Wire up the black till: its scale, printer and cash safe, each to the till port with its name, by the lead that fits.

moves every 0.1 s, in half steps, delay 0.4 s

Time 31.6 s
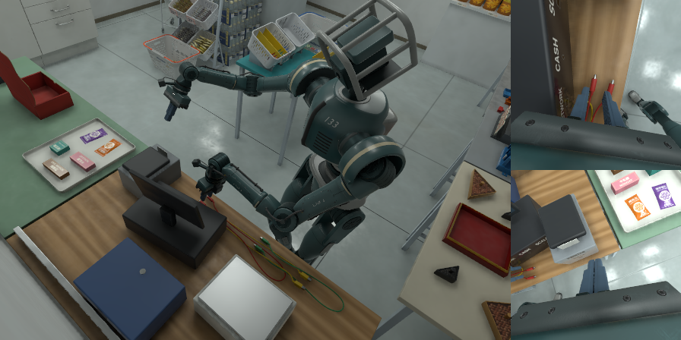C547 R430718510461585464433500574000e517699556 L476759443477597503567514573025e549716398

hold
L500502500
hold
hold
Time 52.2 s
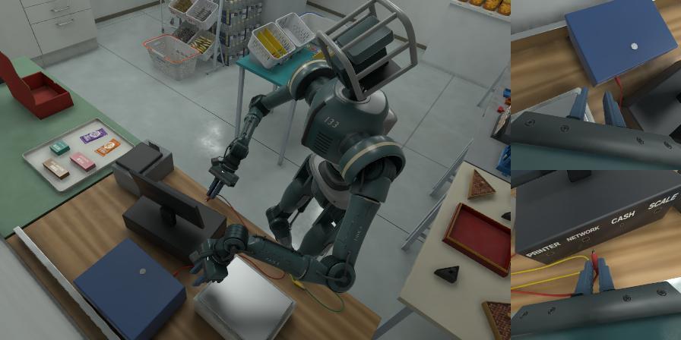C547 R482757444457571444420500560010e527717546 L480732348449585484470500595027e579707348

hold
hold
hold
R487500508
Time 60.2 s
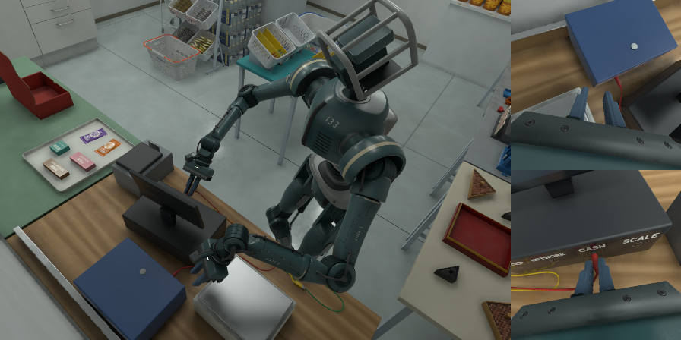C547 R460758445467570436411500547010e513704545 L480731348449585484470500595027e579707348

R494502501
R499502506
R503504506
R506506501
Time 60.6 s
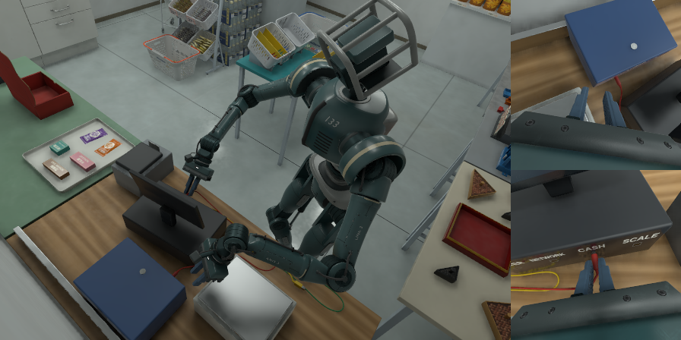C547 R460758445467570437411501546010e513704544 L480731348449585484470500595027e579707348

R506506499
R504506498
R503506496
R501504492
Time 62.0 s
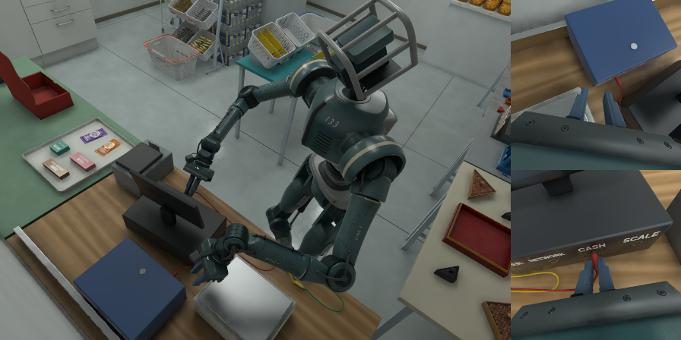C547 R460758445466570437412500548010e513705544 L480731348449585484470500595027e579707348

L506500517500500500497
L517500540
L529500571
L538500594500500502500
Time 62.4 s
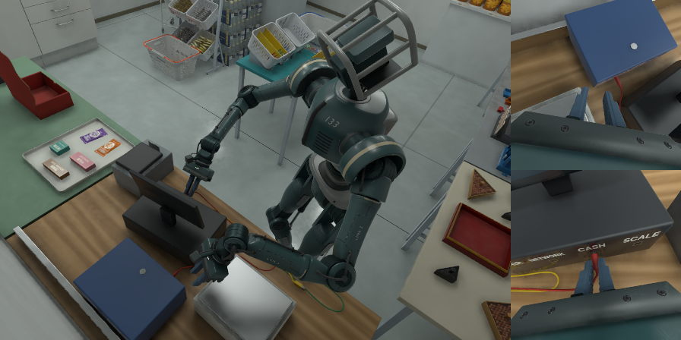C547 R460759445467570437412500547010e513705544 L480731348449585484470500595027e579707348

L539502608
L537506608500500502500
L531508609500500504500
L524508612499502508500e485530540
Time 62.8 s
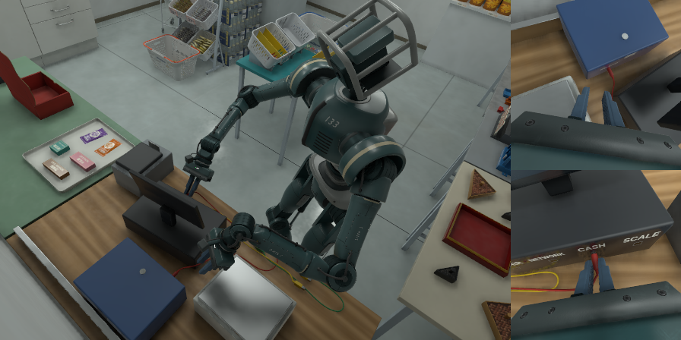C547 R460759445467570437412500547010e513705544 L484731360449584484470500595024e580709349

L508508612497502508500e472528550
L489506610497500510500e459526563
L462506605497500512500
L439510594497502512500
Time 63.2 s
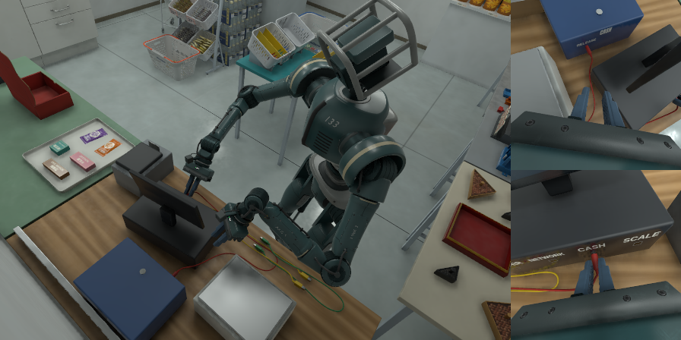C547 R460759445467570437412500547010e513705544 L492732384446582484470499595024e581716355

L419514576497502510500
L407520562497500508500
L399524551497500508500
L400528540497502508500
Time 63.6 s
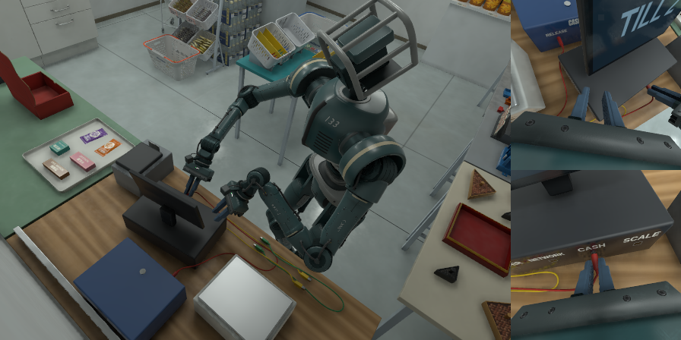C547 R460759445467570437412500547010e513705544 L487733407439577482470500596024e573721368

L423534526499502506500e462482535
L453538512
L476532503
L492520499
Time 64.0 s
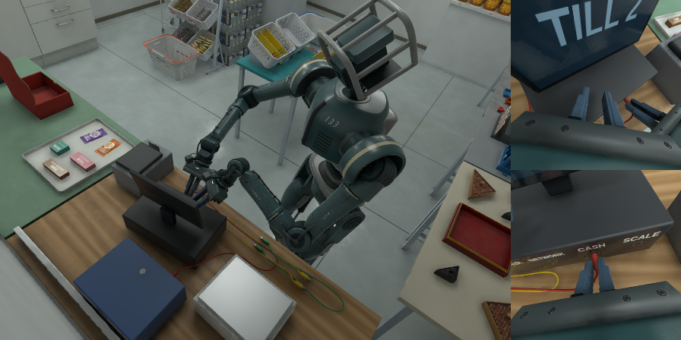C547 R460759445467570437412500547010e513705544 L467737421434572479471500596024e559721383

hold
hold
hold
hold
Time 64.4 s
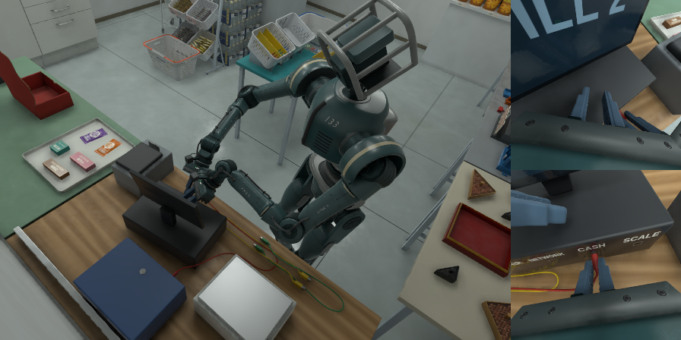C547 R460759445467570437412500547010e513705544 L458744424433571479471500596024e554718389

hold
L498504498
L498504496
hold
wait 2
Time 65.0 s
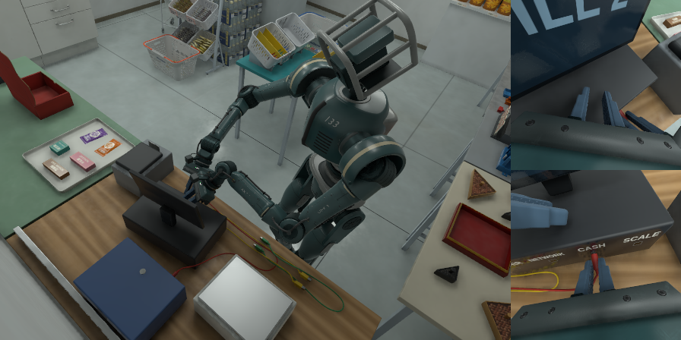C547 R460759445467570437412500547010e513705544 L458744423432571480471500596024e554718389

L498506500
L498516500
L500524500
L500524498
L500528498500500500500
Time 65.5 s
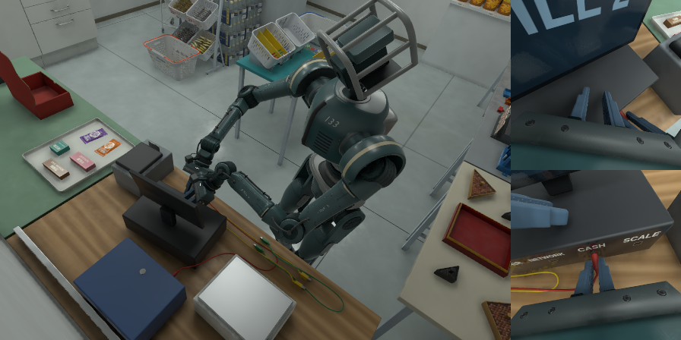C547 R460759445467570437412500547010e513705544 L458745423433571480471500596024e554718389

hold
hold
hold
hold
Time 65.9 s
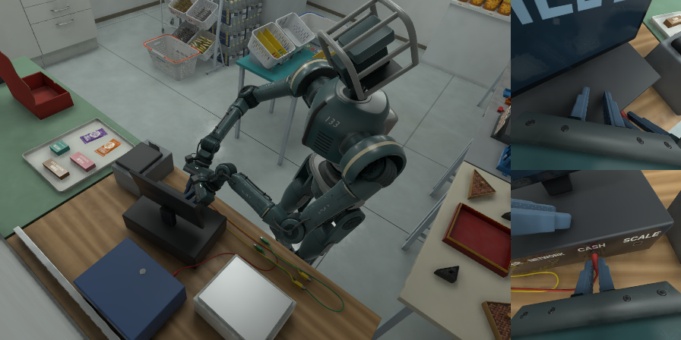C547 R460759445466570437412500547010e513705544 L458747423431570479471500596025e555719390

hold
R492500487
R488500481
R485500476
R485498474
R484496472
hold
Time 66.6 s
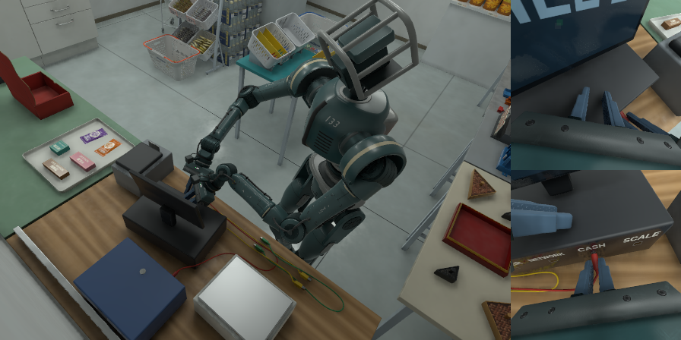C547 R460759445466570437412500547010e513705544 L458747424430568479472500596024e555719390

R482496472
hold
R482494470
hold
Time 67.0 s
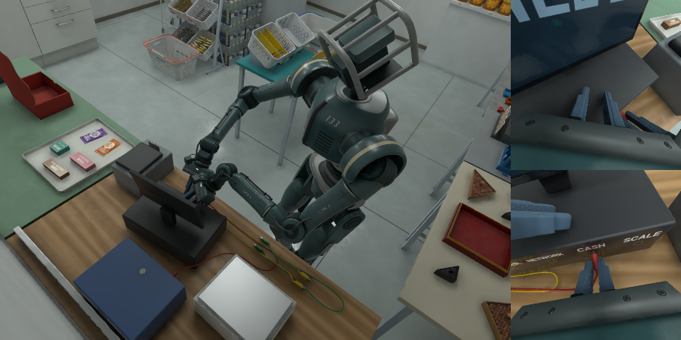C547 R460759445467572439412500547010e512705542 L458747424430568479472500596024e555719390

hold
R482494468
R481492462
R481492460
R481490460
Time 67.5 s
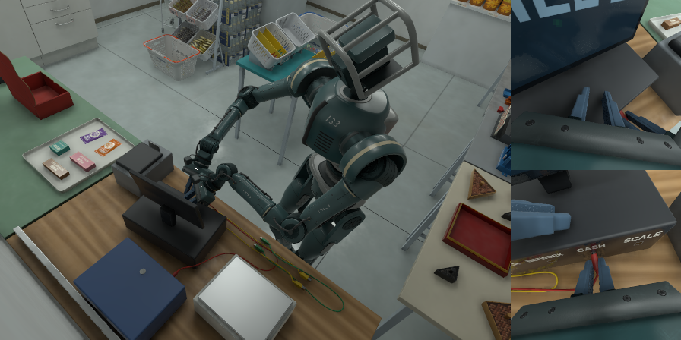C547 R460759445468572439412500547010e512705542 L458747424430568479472500596024e555719390

R481490462
hold
R481490462
R481490462
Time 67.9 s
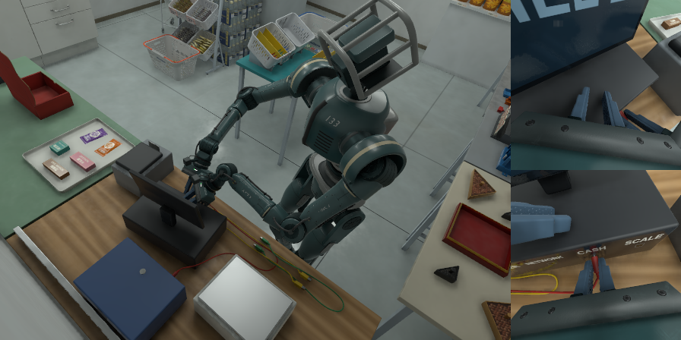C547 R459760444467573440412500547011e512705541 L458747424430568479472500596024e555719390

R481490462
L501530494
hold
hold
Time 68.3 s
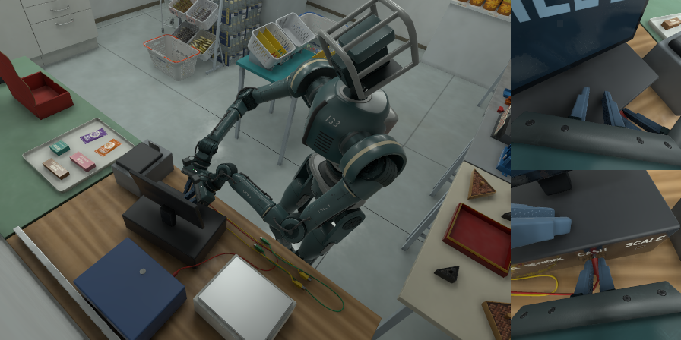C547 R459760443468573440412500547011e511705540 L458747424430568479472500596024e555719390

R481490464489500505500
R481490462485500508500
R481492462483500510500
R481492462483498510500
hold
R481492464492500503500
R481492464498500500500
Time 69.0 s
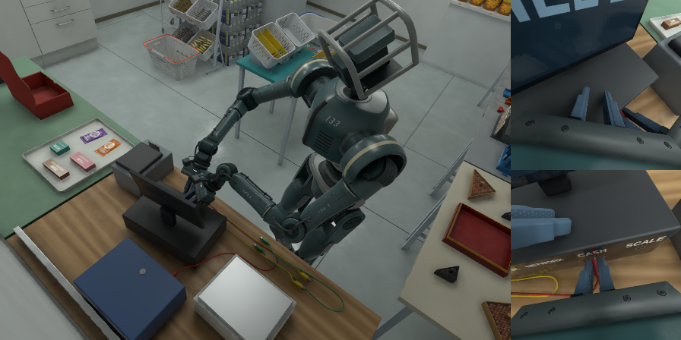C547 R459760443467572439412500548011e512705540 L458747424430568479472500596024e555719390

R481490464502500500500 L501530492
R481490464502500500500
R481490464502500498500
hold
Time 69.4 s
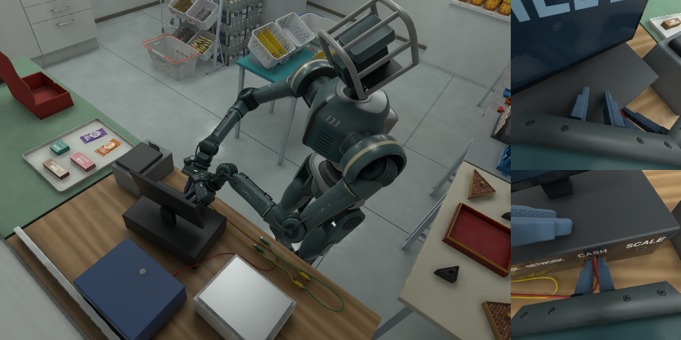C547 R458760443466569437412500547010e512706540 L458747424430568479472500596024e555719390

R484492466491500505500
R484492468487498508500
R484494466485498510500
R484494466485498510500
